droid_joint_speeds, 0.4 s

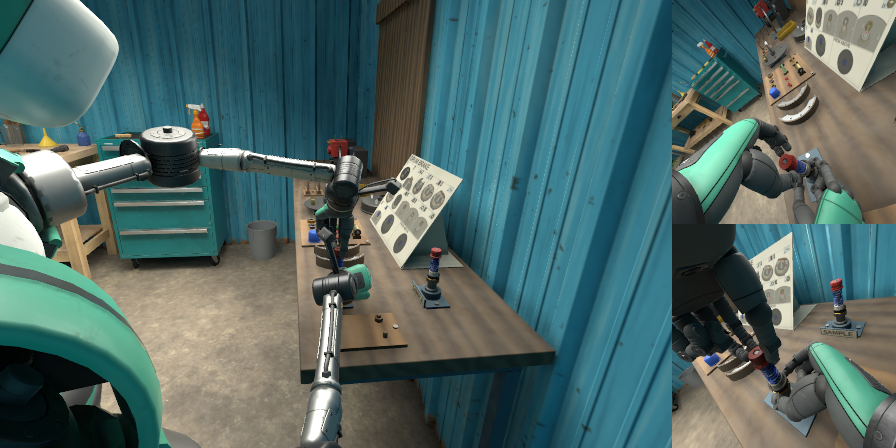R joints 48 2 -46 76 12 -39 88, 639 153 58, 21 82 -53, 97 -25 0, 14, tips 15 27 124, 16 67 125, 6 45 63, -10 43 56, -22 42 50. L joints 108 21 -103 71 66 -96 109, 642 157 133, 0 0 -100, -49 -87 0, 30, tips 15 -24 124, 24 -69 125, 6 -69 126, -10 -40 66, -21 -39 59. Torso joints 208. Camera 124 -395 475, 63 69 -35, 74 -67 2

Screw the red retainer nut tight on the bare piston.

[0.00, 0.00, 0.00, 0.00, 0.00, 0.00, 0.00, 1.00, 0.000, 0.000, 0.000, 0.000, 0.000, 0.000, 0.000, 0.000, 0.000, 0.000, 0.000, 0.000, 0.000, 0.000, 0.000, -0.09, -0.27, 0.08, -0.49, 0.08, -0.32, 0.39, 0.69, 0.000, 0.000, 0.000, 0.000, 0.000, 0.000, 0.000, 0.000, 0.000, 0.000, 0.000, 0.000, 0.000, 0.000, 0.000, 0.000]
